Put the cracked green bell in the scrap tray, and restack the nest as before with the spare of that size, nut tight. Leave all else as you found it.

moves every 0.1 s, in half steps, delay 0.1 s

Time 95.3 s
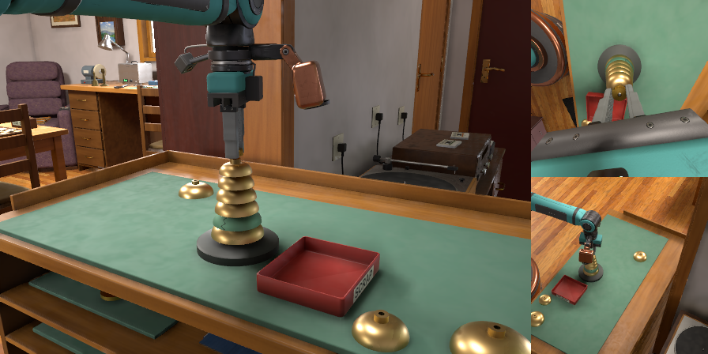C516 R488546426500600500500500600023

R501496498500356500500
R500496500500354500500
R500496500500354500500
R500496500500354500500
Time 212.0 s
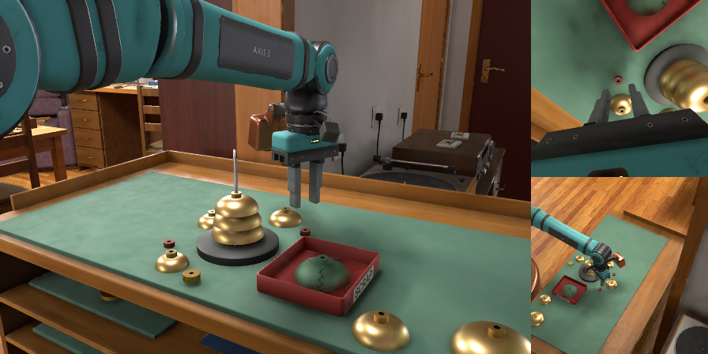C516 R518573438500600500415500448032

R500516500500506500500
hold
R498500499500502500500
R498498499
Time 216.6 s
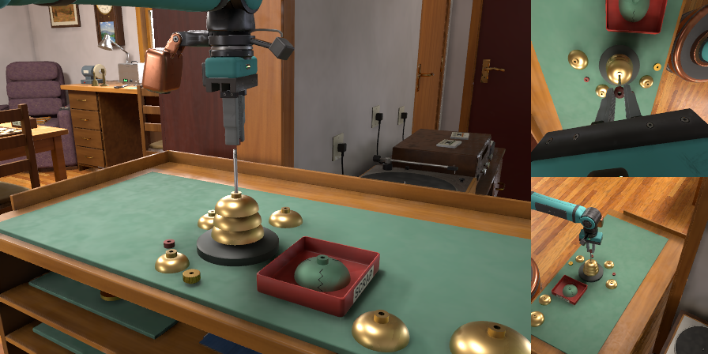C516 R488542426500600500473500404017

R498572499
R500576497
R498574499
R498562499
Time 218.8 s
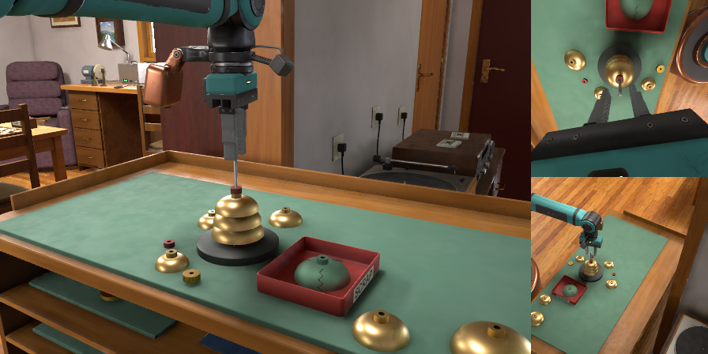C516 R488542427500600500473500404033

R551500567500514500500
R561536580500516500500
R564562583500518500500
R562580579501518498500
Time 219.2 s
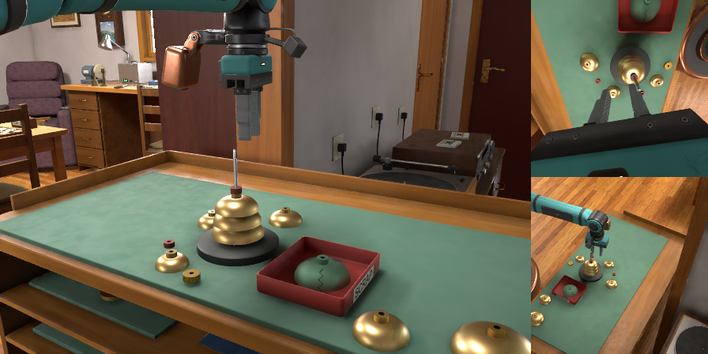C516 R495541435500600500468500405033

R556592574501520498500
R549600566501518498500
R543606558500518500500
R534600543500516500500
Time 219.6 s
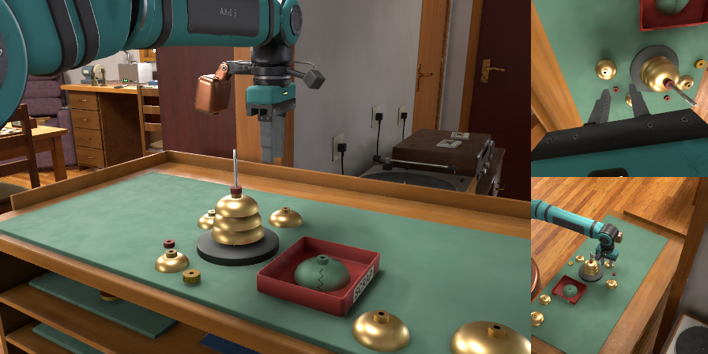C516 R505557449500600500457500410033

R524590530500514500500
R515566517
R507546508501506498500
R503526503
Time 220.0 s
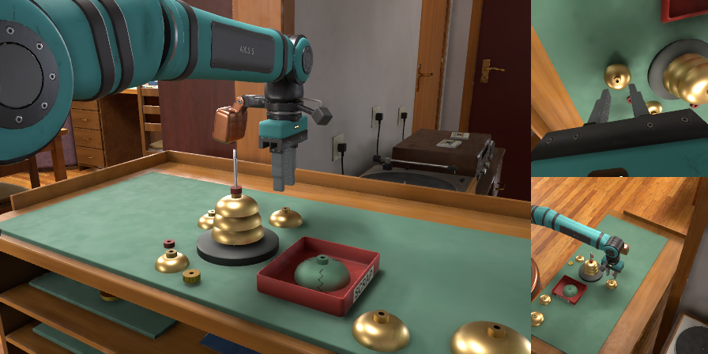C516 R509571454500600499451499413033

R500512500
hold
hold
hold
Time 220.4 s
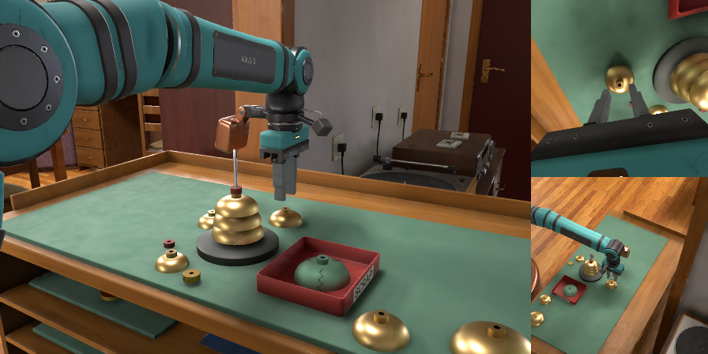C516 R509574454500600500450500414033

hold
R500512497
R500528497
R500538497
R500536497
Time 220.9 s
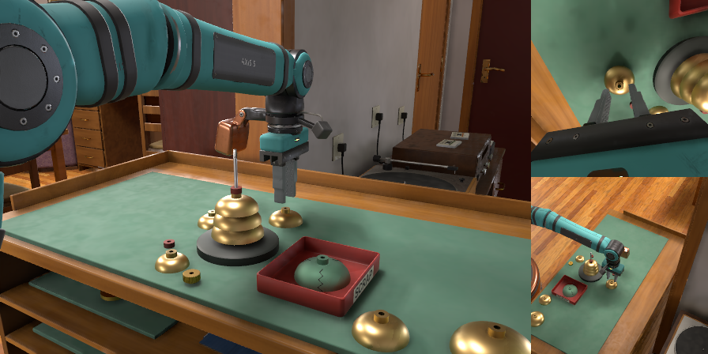C516 R509576454500600500450500414033

R500524497
hold
hold
hold
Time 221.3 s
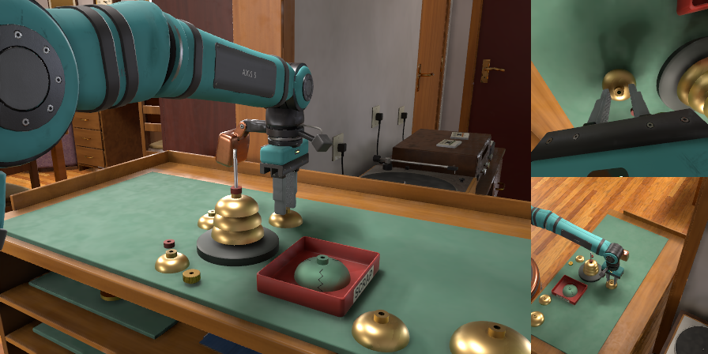C516 R509580454500600500450500414033

hold
R498498499500500500467
hold
hold
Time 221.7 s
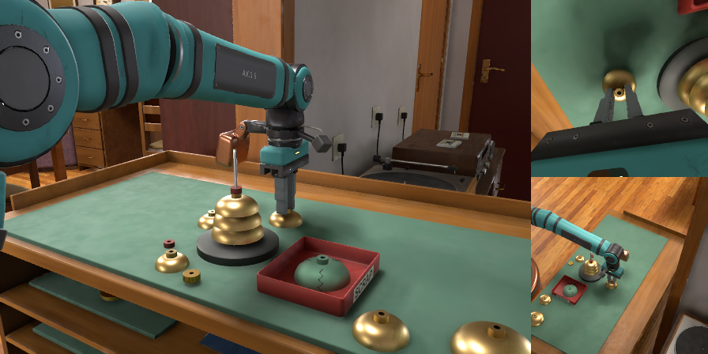C516 R509581454500600500450500414015

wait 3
R501488498
R500472497
R500440497502496501500
R497406495502492501500
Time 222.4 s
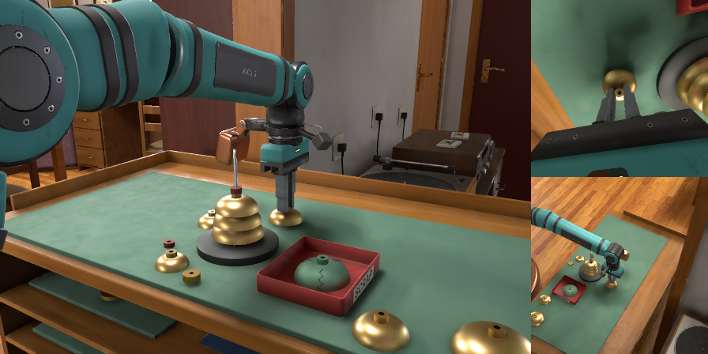C516 R510577454500600500450500413015

R492378488500488500500
R485364480500486500500
R478360470500484500500
R469362459500484500500
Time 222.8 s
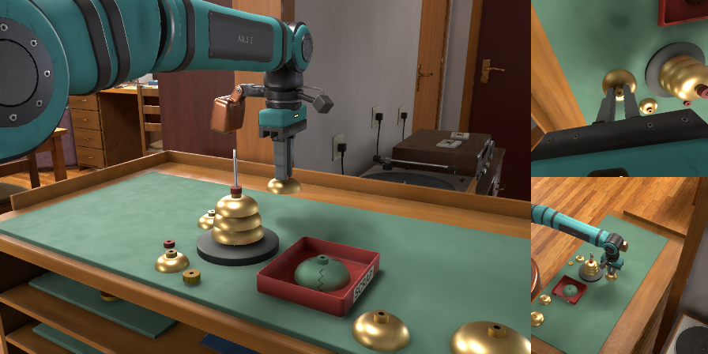C516 R508558452500600500456500410015

R457370445500482500500
R447382432500482500500
R436402414500482500500
R428424405500484500500
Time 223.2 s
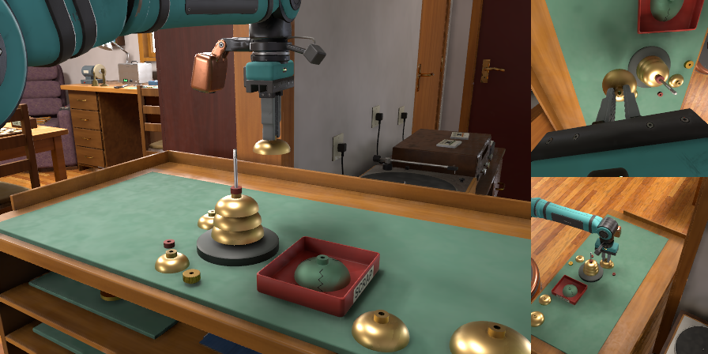C516 R500539442500600500465500406015

R428452405500486500500
R434478413500488500500
R452498435499490502500
R468508456
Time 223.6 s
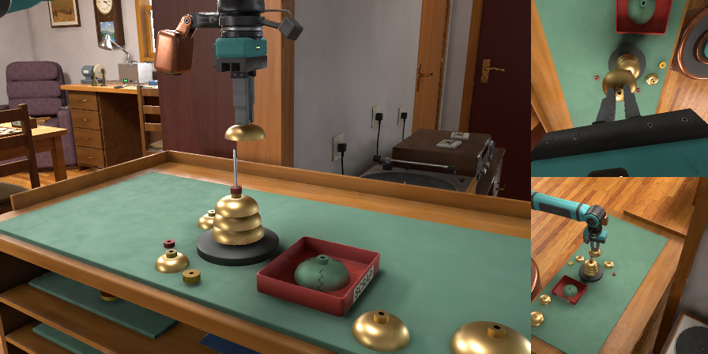C516 R490534429500600501472501404015

R483510476
R492506488
R495502493
hold
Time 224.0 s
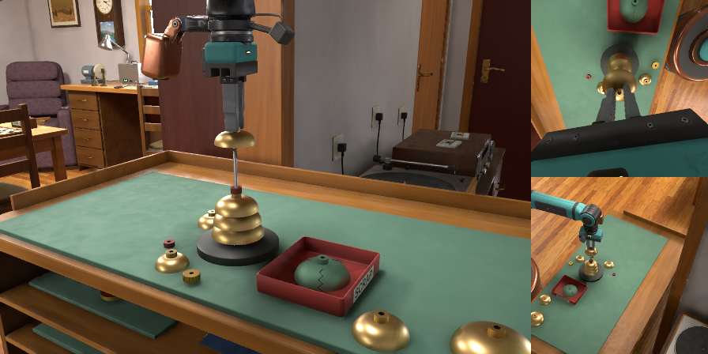C516 R488536426499600500474500404015

hold
hold
R500514497
R498532499
R498550499
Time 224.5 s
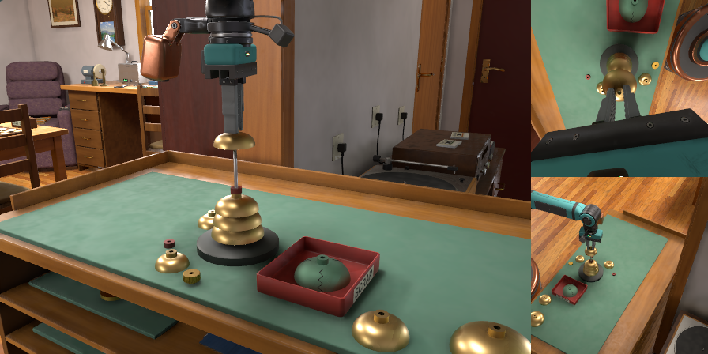C516 R488538426499600500474500404015

R498560499
R500566497
R500568497
R500566497
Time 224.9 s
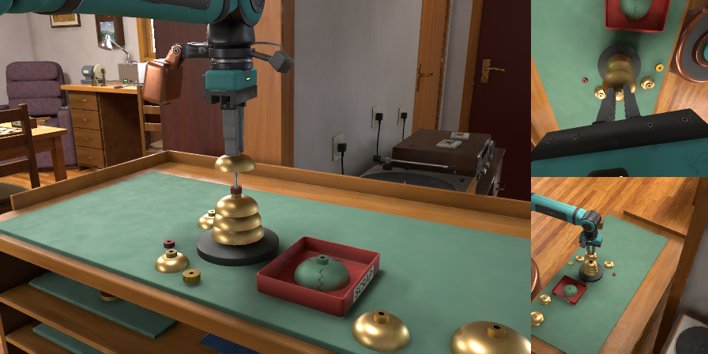C516 R488548426499600500474500404015

R498560499
R498550499
R497536497
R500520497
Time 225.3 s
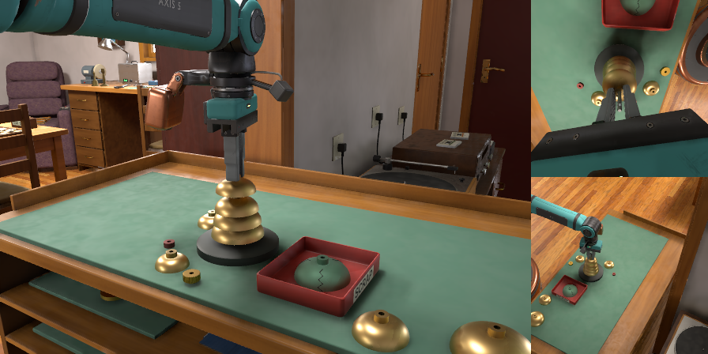C516 R488557426499600500474500404015

hold
R500502497
hold
hold
R498500499500500500517
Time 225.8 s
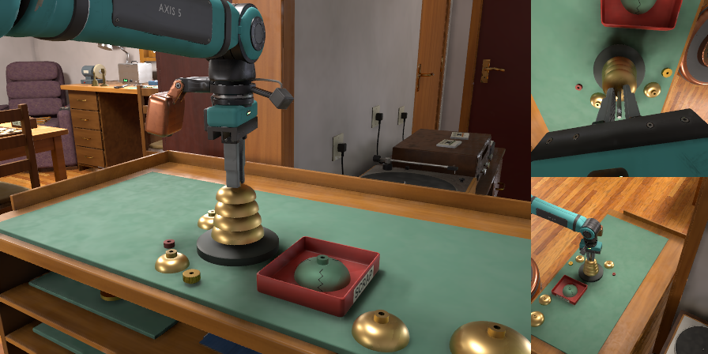C516 R488558426499600500474500404015

hold
hold
hold
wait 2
R500472497
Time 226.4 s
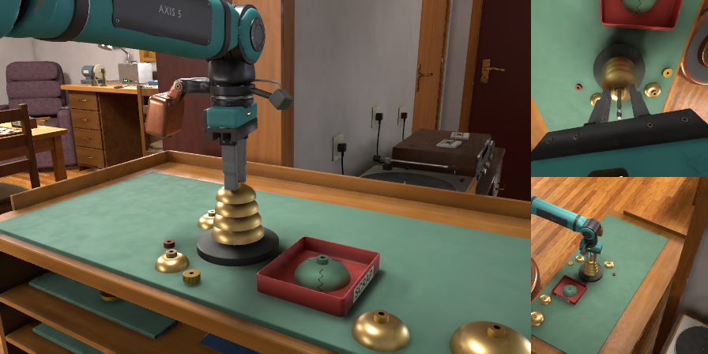C516 R488558426499600500474500404032

R500444497
R500412497
R500398503
R502406520
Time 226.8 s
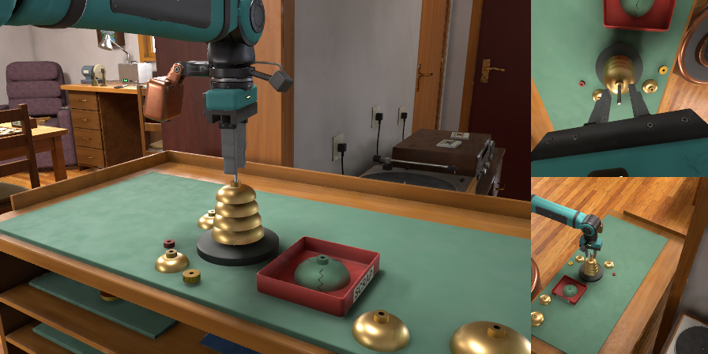C516 R488548426499600500474500404032

R504432542
R511478576
R514522604
R515562615
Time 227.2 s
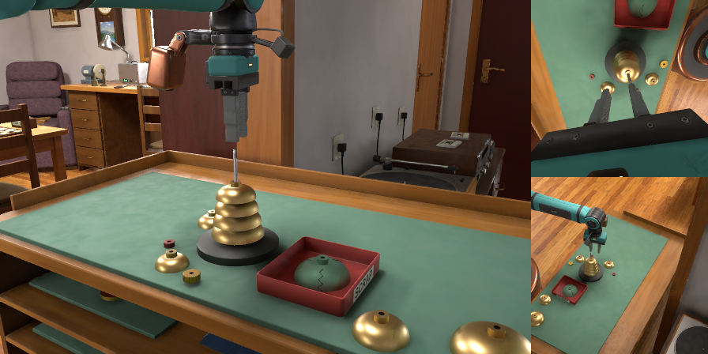C516 R489541436499600500474500404032

R514588612
R513608598
R510620583501500498500
R506624562
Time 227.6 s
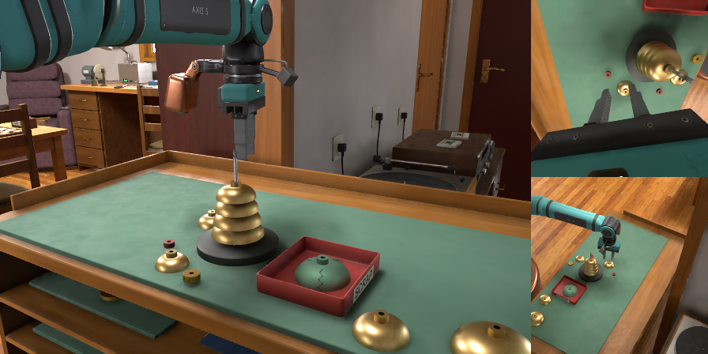C516 R492557452499600500473500404032

R504616542
R502588523
R502560510
R500532503
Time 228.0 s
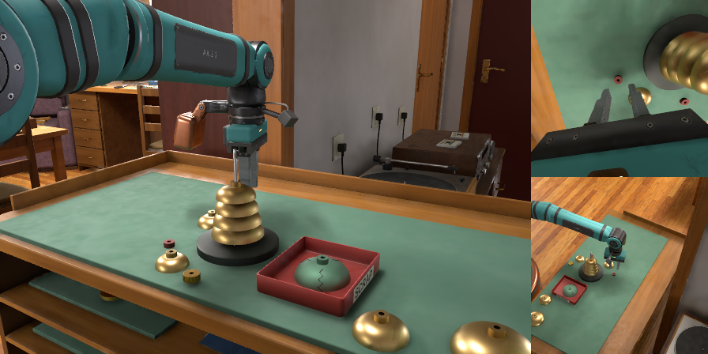C516 R492573458500600500473500404032

R500516500
hold
hold
hold
